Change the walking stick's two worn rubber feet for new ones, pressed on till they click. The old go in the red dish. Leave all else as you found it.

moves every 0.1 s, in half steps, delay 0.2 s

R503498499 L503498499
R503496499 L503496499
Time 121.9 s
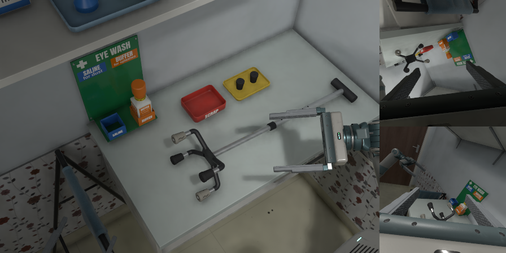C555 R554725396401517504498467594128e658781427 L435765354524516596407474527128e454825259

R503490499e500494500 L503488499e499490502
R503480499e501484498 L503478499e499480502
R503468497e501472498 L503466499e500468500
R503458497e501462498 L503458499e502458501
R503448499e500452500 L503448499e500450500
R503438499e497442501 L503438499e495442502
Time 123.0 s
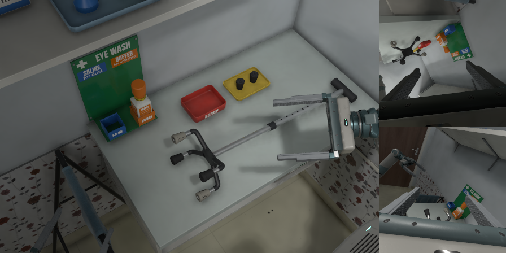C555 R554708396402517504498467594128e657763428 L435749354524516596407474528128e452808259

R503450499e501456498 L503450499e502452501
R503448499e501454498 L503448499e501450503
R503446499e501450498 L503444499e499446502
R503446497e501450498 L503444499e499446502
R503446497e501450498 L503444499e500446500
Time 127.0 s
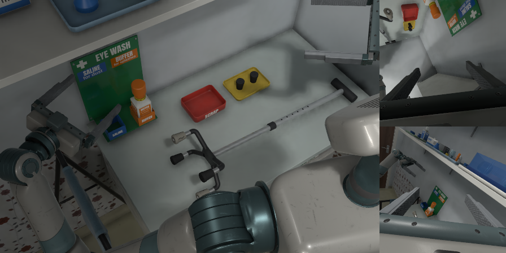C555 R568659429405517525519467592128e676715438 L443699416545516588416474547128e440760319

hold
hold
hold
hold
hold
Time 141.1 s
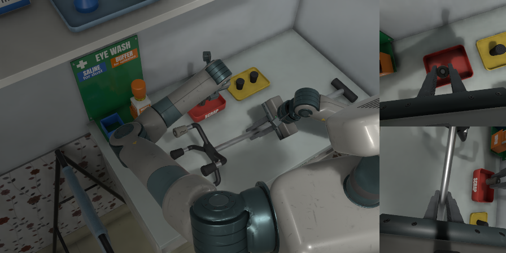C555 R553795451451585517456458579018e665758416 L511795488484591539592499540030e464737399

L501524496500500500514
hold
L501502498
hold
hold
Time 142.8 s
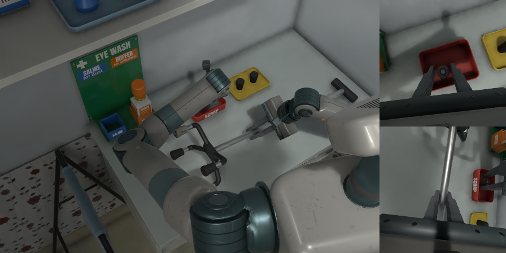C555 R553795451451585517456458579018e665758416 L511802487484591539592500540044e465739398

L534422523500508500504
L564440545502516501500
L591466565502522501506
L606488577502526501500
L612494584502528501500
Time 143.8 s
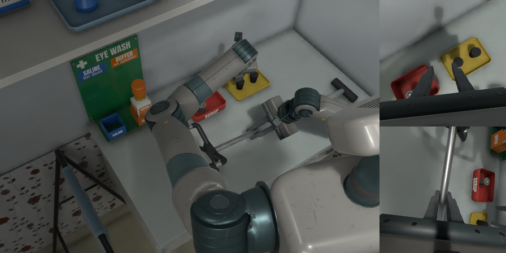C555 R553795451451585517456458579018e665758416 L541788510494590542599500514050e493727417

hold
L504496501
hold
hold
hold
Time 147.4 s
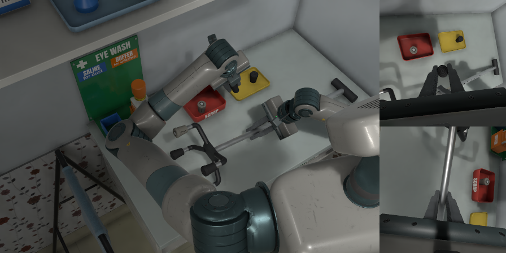C555 R553795451451585517456458579018e665758416 L534756469524589539579459546026e457733396

L429472386490472464500
L426482390492470465500
L425494391492470463500
L426504394492470463500
L430516395490472462500
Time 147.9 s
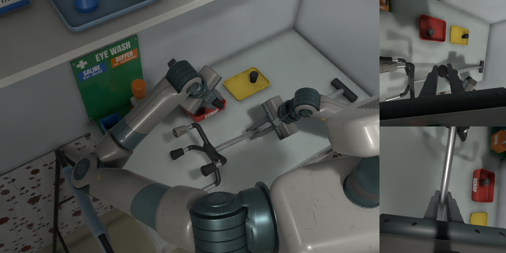C555 R553795451451585517456458579018e665758416 L518751446538583541554444563026e437738370

L433526399490472464500e426478313
L442536404492472465500e423440310
R503494499503500497500 L448544409493472466500e421390315
L456556411493472466500e430354338
L462564413492472465500e445344365
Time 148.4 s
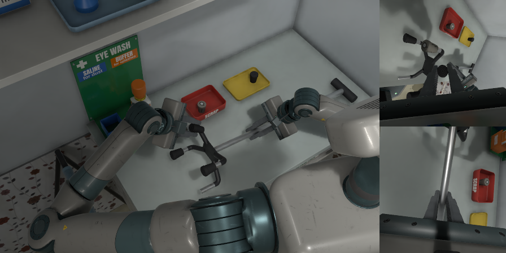C555 R553795451451585517456458579018e665758416 L505756427549575545526438574026e423735338

L472572415492470465500e466364396
L479578418492470463500
L491586420494470464500
L500592423494472464500
L512598426493472466500
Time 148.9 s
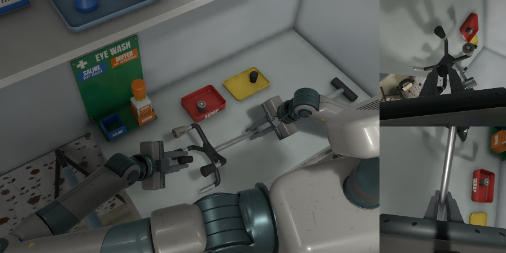C555 R553795451451585518456458579018e665758416 L497772409557564552492441580026e412705309

L520598428493472468500
L523584436493476472500
L521566450493482478500
L514538469497488486500
L509518486
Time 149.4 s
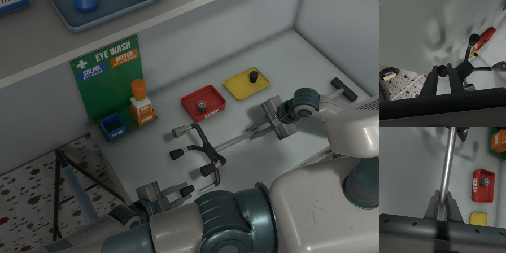C555 R553795451451585518456458579018e665758417 L499792395560552561463450578026e414709299

L504504495
hold
hold
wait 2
L505498498
hold
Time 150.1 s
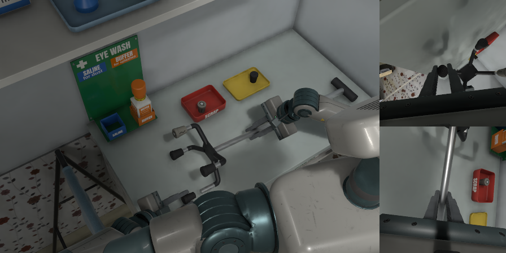C555 R553795451451585518456458579018e665758417 L500796392560550563458453578026e416714296

hold
hold
L511500504
L520502509501502498500
L525502513
L523502513
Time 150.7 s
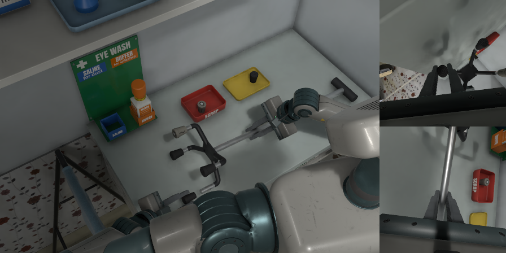C555 R553795451451585518456458579018e665758417 L501797392560550563458453578026e417715295

L524500511
L524500511502500501500
L527500512
L529502515
R501494496 L532500518
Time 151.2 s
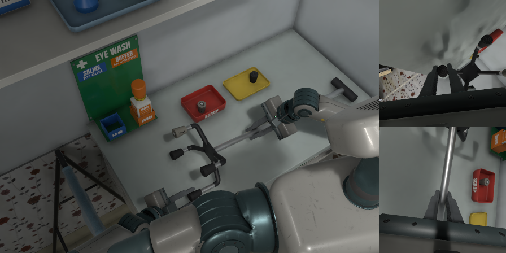C555 R553795451451585518456458579018e665758417 L505797395561549562458453578026e419722295

L531498520
L525496518503498497506
L519496513503498497506
hold
L509498505503500499506
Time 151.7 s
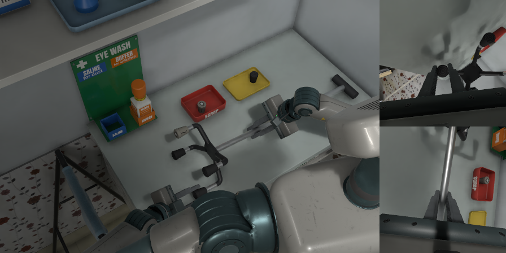C555 R554795452452586519455458579018e665757417 L509798398560551562459454578029e423730293

hold
L501498498500500500506
hold
hold
L510500502500500500490
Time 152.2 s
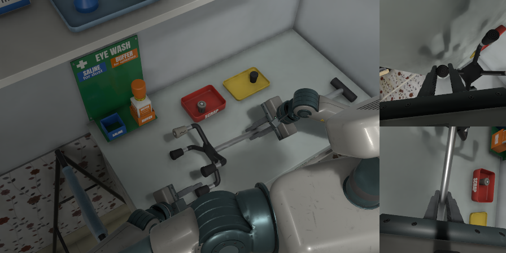C555 R553795451451586518456458579018e665758416 L511798399561549563457453577030e424732293

L518500509
L529502515e519540507
L534500519e524546509
L535500521e529550508
L535498521e528550510
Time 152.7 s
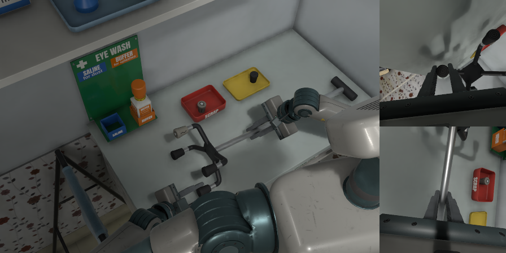C555 R554795452452586518455458579018e666757417 L513799400561549563457454578030e426735293

L531496520
hold
hold
hold
L528492521
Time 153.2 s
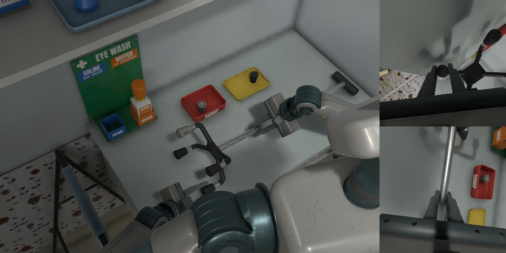C555 R556794454453586519454457578018e666756418 L516800401560550563457454578030e429740292

L535494526
L535492526
hold
L527490520
hold
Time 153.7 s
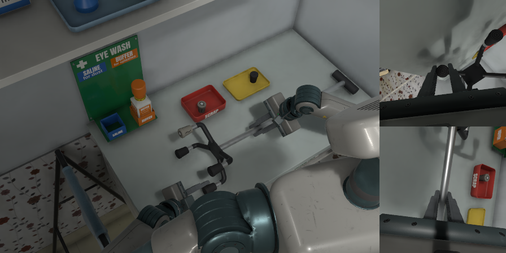C555 R556795454454587520453457577018e666756418 L518800402560551562458454578030e431743293

hold
hold
L507488509
L492486499
L480486491
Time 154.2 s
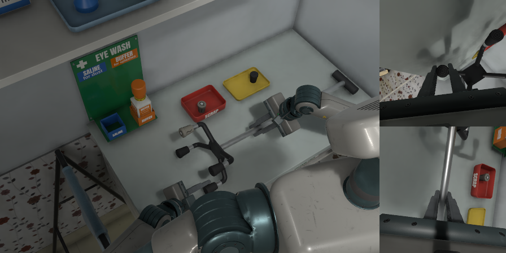C555 R556794454454587520453457577018e666756418 L518800402560550562457454578030e431743292

L475488487
L483490489
hold
L496494499
hold
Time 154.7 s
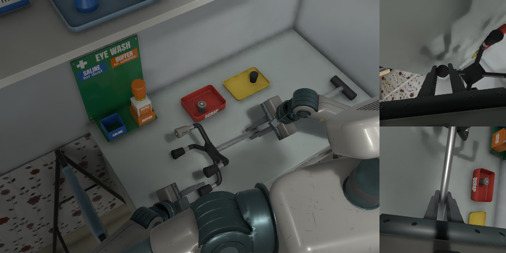C555 R553794451453586519455458579018e664757417 L513799400561550562458454578030e426735294

hold
L500494500503498499518
hold
L501496498
hold
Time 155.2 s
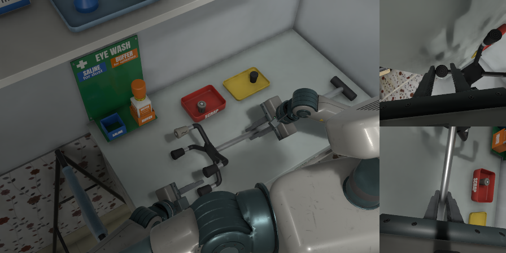C555 R553795451453586518455458579018e664758417 L513798400561549562458454578048e425734294

L500498496
L484496486
R503494499499500504500 L467488475
R503494497498500506500 L452464468
L450436469
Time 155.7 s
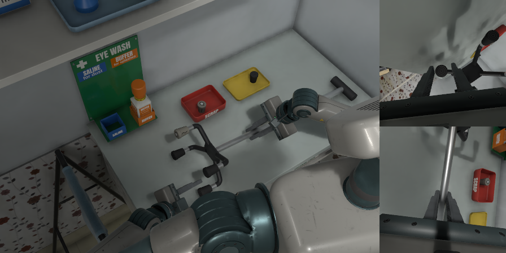C555 R553795451453586519455458579018e664757417 L511798399561549563458454578048e425733294

L466404488
L483386511
L483384541
R501494498 L473396561502500501503
L468426565
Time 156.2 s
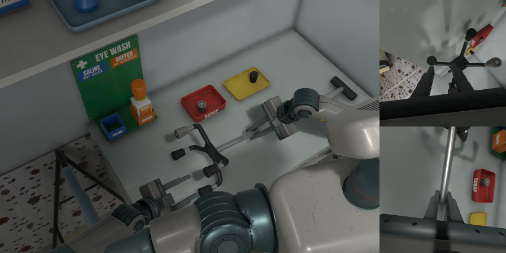C555 R553795451452586518455458579018e665757417 L502779398561549562458454578048e415708295

L469454555
L473474545
L474482542
L473486543
L458490563
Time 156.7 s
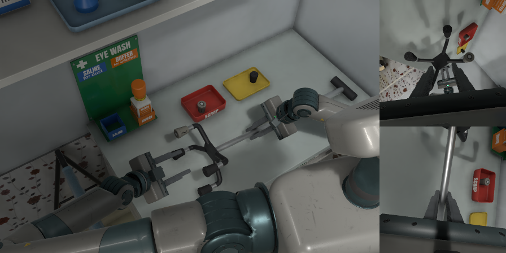C555 R553795451452586518455458579018e665758417 L496769409561549563458453578051e411699304

L441496585
L429504602
L428510597
L451502559501498498500
L480486514
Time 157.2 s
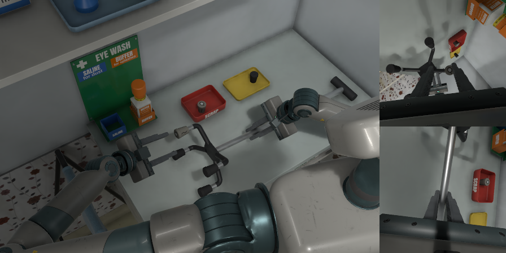C555 R553795451452586518455458579018e665758417 L483769428561549562458453578051e414715308

L507474475
L522470459
L521478467
L513488481
R503494499499502504500
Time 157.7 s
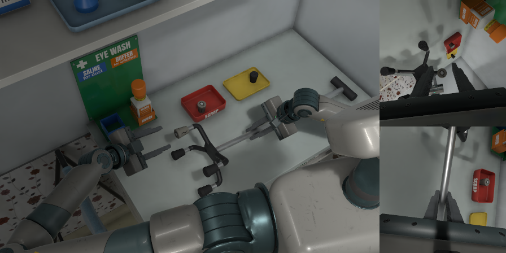C555 R553795450452586518455458579018e665758417 L482766427561548563457453577051e413710307

hold
hold
hold
L516502508
L529506519
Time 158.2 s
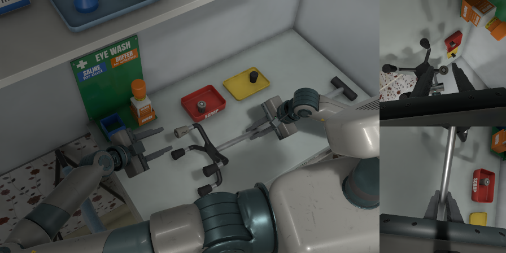C555 R553795451452586518455458579018e665758417 L482765426561548563457453577051e413709307

L546510532
L555510537500500500497
L553508535
L547504528
L531500515
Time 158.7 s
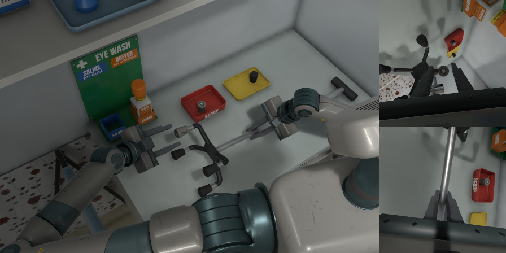C555 R553795451452586518455458579018e665758417 L490768432561548563457453577048e415718311

hold
hold
L503498499500500500460
L503498499500500500460
L503498499500500500460
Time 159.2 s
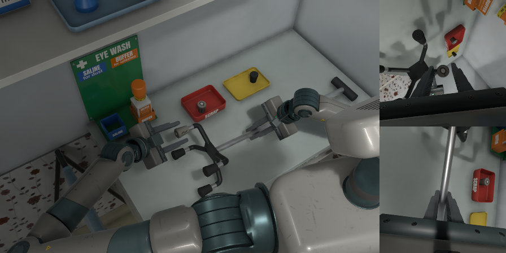C555 R553795451452586518455458579018e665758417 L495768435561548563457453577048e417725316

L503496499500500500490
L503496499500500500490
L503496499500500500490
hold
hold
L503498497
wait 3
L493496491
L482494485
L470492476
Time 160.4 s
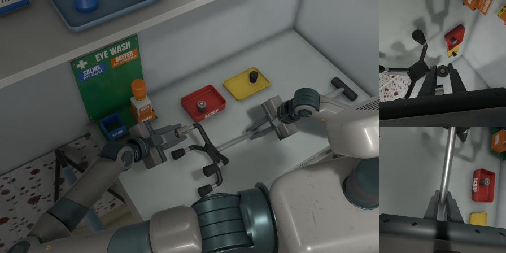C555 R553795451452586518455458579018e665758417 L495768435561548563457454577030e417725316

L463492474
L457490471
R522498510 L452488469
L460488470
L472494477
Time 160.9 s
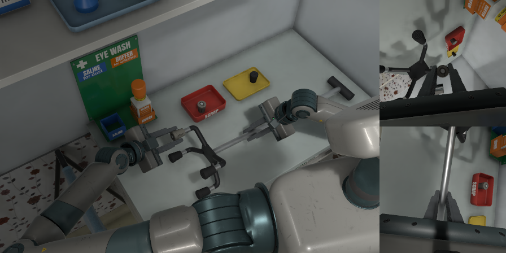C555 R551795450451585517455458579018e664758417 L490768431561548564456454577030e415719312

L482496485
hold
hold
R503494499501500498500
hold
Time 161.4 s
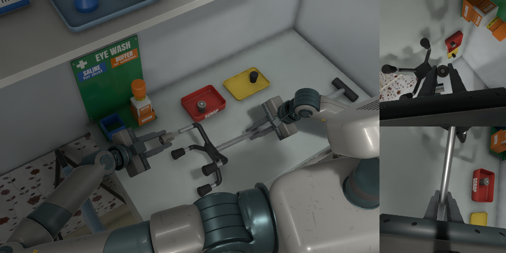C555 R553795451451585518456458580018e666758416 L483767427561548563457454577030e413711308

hold
hold
L489484507501504509500
L477472517500510517500
L464458534501516526500
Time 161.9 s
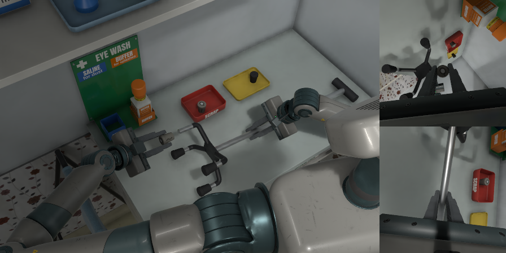C555 R553795451451585517456458580018e665758416 L483766427561548563457454577030e413711308

L462452546501522532500
L467454554501524537500
L477460558503524539500
R503494497501498498500 L491470560503524539500
L503476563503526539500
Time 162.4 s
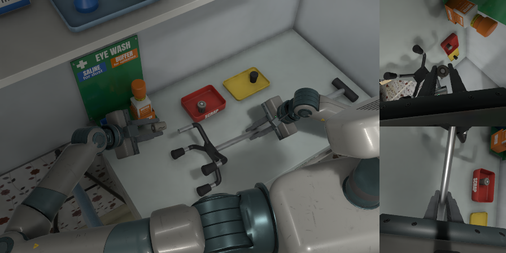C555 R553795451451585518456458580018e665758416 L476758436558560555479446582030e413715319

L514486565503526539500
L523494566503526539500
L533502567503524539500
R504492500503500499500 L538508570501524539500
L547514570501524539500
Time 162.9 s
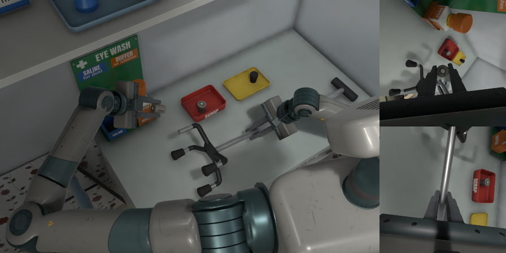C555 R553795451451586517455459579018e665758417 L477755450548575546511443581030e419723343

L550520572503524539500
R503494497 L555524571503526539500
L559528571503526539500
L561532571503526539500
L561536571503524539500
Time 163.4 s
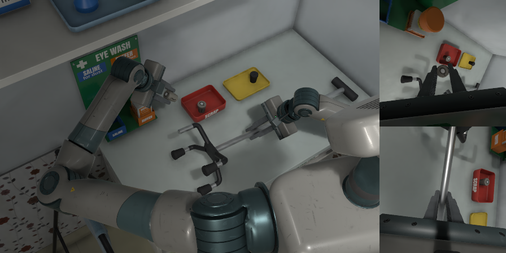C555 R553795451451585517455458579018e665758417 L486759464535585540539449576030e427726364

L562540570503524539500
L562542570503526537500
L559544566503526537500
L557546566503526537500
L551546564503526539500
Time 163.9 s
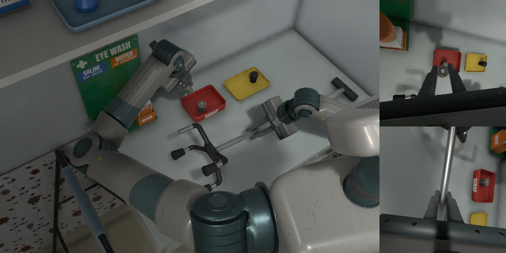C555 R553795451451585517455458579018e665758417 L500769482514592535568465564030e447727391

L550546561503526539500
L544546559503526539500
L537546556503524537500
L529542549503522533500
L522534538502518529500
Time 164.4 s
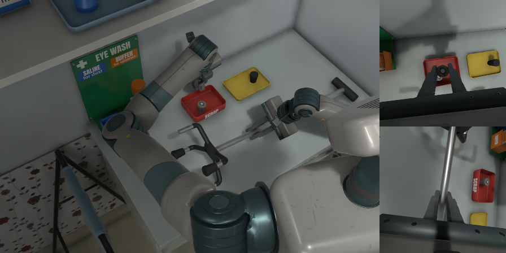C555 R553795451451585517456458579018e665758416 L511780496494593536586487548030e465726406

L513520522502512518500
hold
hold
hold
hold
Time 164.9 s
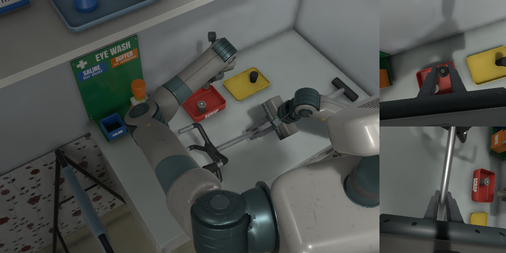C555 R553795451451585517456458579018e665758417 L515786503483591538592500539030e473726410

hold
L499498497
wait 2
L500512496e502500501
L500528496
L500546496502500501500
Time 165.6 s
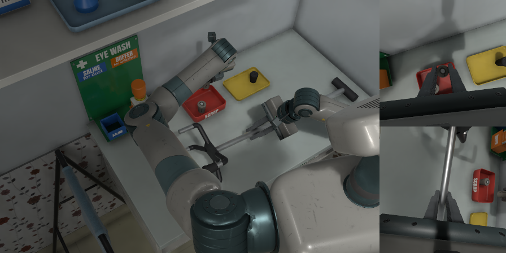C555 R553795451451585517456458579018e665758416 L515786503484591538592500539030e473726410

L501558496
L501558496
L501552496
L500538496
L499524497500502500514
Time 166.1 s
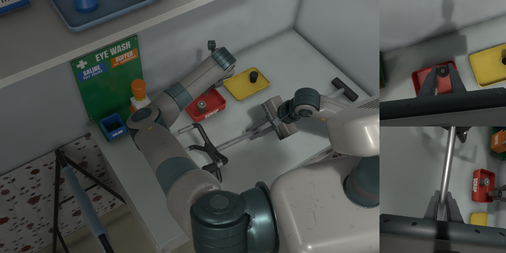C555 R553795451451585517456458579018e665758417 L515797502484591539592500539030e475731408

hold
hold
hold
hold
hold
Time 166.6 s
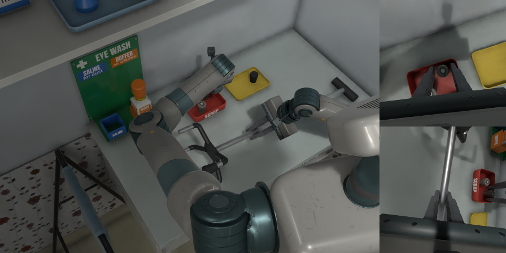C555 R553795451451585517456458579018e665758417 L515801502484591539592500538044e475733408

L501478496
L503458497
L510430502502502501500
L524420509502504501503e506458524
L555436524502512501500
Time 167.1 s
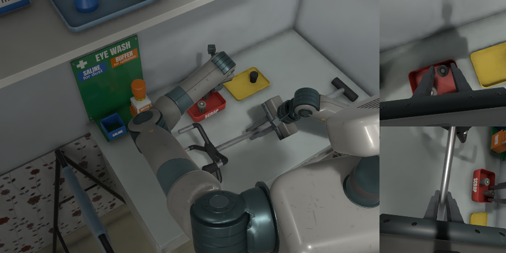C555 R553795451451585517456458579018e665758417 L515797502484591539592500538044e475732408

L588466539502520501500
L611490547502526501500
R503494499 L617498552504528501503
L617498552504528500500
L616498551506528500500
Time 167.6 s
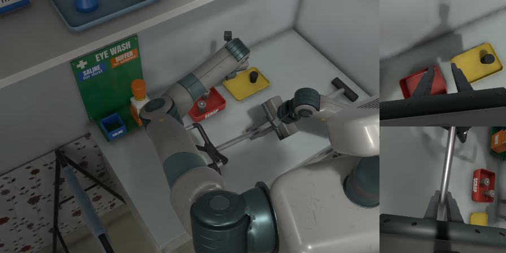C555 R553795451451585517456458579018e665758416 L533789511489590542597500525050e487725416

L616498551506526500500e610480530
L610498549504526500500
L592496540504522500500
L568496529504516500500
L539496514
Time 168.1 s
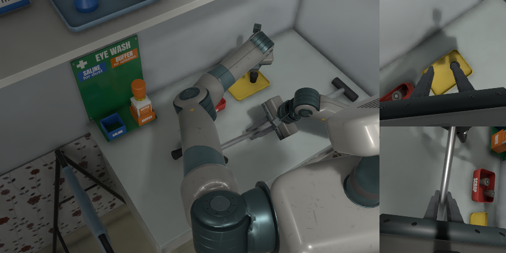C555 R553795451451585517456458579018e665758417 L555789521497589545600500507050e505723421

L518496504502504501500
hold
hold
hold
hold
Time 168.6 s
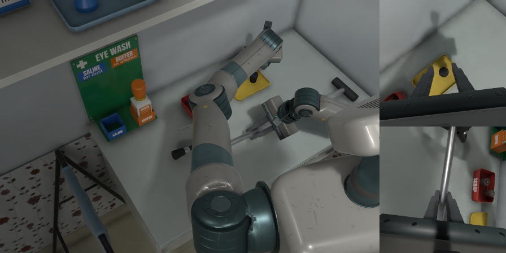C555 R553795451451585517456458579018e665758417 L563789524499588547600500502050e515721422

hold
L497496497
L495496496
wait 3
L500512496501500498500
L500528496
